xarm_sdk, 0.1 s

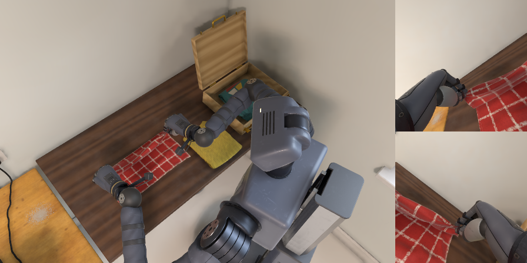R 524 -136 90, 47 -8 -88, 86 -16 48, 0, tips 15 38 124, 22 51 126, 3 46 124, -12 47 121, -28 49 109. L 585 170 97, 46 -10 -88, -86 20 -47, 0, tips 16 -48 123, 24 -56 127, 5 -42 123, -13 -47 122, -28 -49 109. Base. Camera 14 508 1266, 28 -49 -82, -84 -54 4
right.set_servo_cartesian([523.7, -135.8, 90.3, 151.5, -0.2, 79.6])
right.set_gripper_position(0)
right.move_thumb(14.9, 38.4, 124.3)
right.move_index(21.6, 50.8, 125.8)
right.move_middle(2.5, 46.3, 124.4)
right.move_ring(-12.3, 46.6, 121.4)
right.move_little(-27.9, 48.6, 108.9)
left.set_servo_cartesian([585.1, 169.6, 97.3, -152.0, 0.3, -102.8])
left.set_gripper_position(0)
left.move_thumb(16.5, -47.9, 123.0)
left.move_index(23.7, -55.5, 126.7)
left.move_middle(5.1, -42.3, 123.0)
left.move_ring(-12.6, -47.2, 121.8)
left.move_little(-27.7, -48.8, 109.4)
base.move(0.0, 0.0, 0.0)

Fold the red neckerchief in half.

right.set_servo_cartesian([512.5, -133.4, 80.5, 148.9, -0.2, 79.6])
right.set_gripper_position(1)
right.move_thumb(20.8, 77.7, 102.3)
right.move_index(18.3, 26.5, 113.7)
right.move_middle(4.9, 37.6, 119.8)
right.move_ring(-12.3, 47.4, 121.5)
left.set_servo_cartesian([572.8, 172.5, 85.6, -149.3, 0.0, -102.8])
left.set_gripper_position(4)
left.move_thumb(20.4, -80.6, 101.9)
left.move_index(18.8, -31.3, 115.3)
left.move_middle(5.6, -36.0, 118.9)
left.move_ring(-12.6, -48.0, 121.8)
left.move_little(-27.6, -48.8, 109.4)
